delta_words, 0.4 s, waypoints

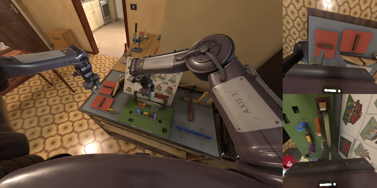R 64 542 386, 25 96 -9, 32 0 95, 7. L -321 531 437, 1 100 0, 24 0 97, 36. Base. Head 4 52. Camera 674, 0 79 61, 100 0 0

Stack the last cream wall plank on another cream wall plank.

R down 29 tipaway 0 open 15 L right 0 tipaway 0 B500500500
